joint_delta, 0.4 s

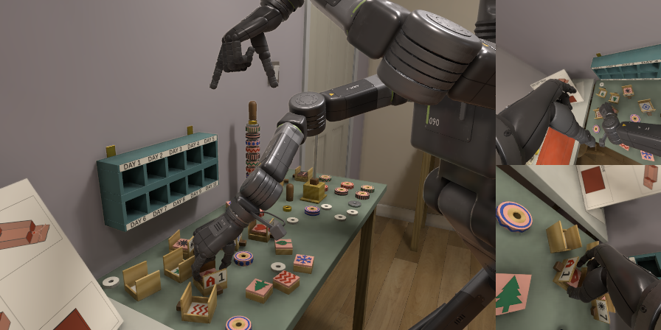R joints 79 -1 -110 54 46 -51 52, 622 21 38, 13 -29 -95, 92 40 0, 30, tips 15 16 125, 15 77 125, 6 45 63, -10 43 56, -22 42 51. L joints 102 13 -64 81 61 -103 59, 541 22 449, 0 0 -100, -100 0 0, 72, tips 15 12 123, 15 -105 124, 6 -43 74, -10 -40 66, -21 -39 59. Torso joints 308. Base. Camera 641 731 499, -14 -95 -29, -99 15 -1

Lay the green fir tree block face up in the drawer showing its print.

R539512524581499381581505t500497500i500504500m500499509r500499508l501498507 L500500500500500500500499t500500500i500500500m500500500r500500500l500500500 B500500500
